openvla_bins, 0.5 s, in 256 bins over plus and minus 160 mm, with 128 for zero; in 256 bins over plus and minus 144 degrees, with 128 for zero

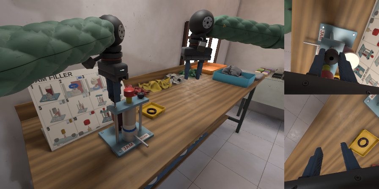R 218 -79 617, -2 91 41, -100 1 -6, 39. L -97 8 495, -1 91 41, -67 -31 67, 28. Base. Camera 443, 2 -91 -42

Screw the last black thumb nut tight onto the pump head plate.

128 128 128 128 128 128 90 128 133 131 128 128 128 42 128 128 128
